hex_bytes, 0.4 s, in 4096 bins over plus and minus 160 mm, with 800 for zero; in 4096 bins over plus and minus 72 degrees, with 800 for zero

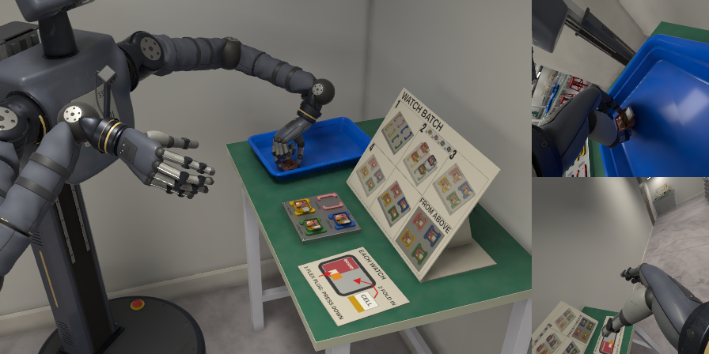R -135 539 898, 89 38 27, 31 -5 -95, 96, tips 15 -12 123, 21 106 124, 4 106 125, -13 107 122, -28 104 102. L 32 909 1475, 5 97 -23, 97 0 23, 20, tips 15 -22 124, 14 -71 125, 7 -44 70, -10 -40 63, -21 -39 56. Base. Camera 933, -2 54 84, 100 4 0

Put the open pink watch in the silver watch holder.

80080080080080080000080080080080080080080080080080080080080080080068A83D6427BB88655DF1F7F28698227F378F82D8017FF7CF8028027DC7F97FC7E4800800800
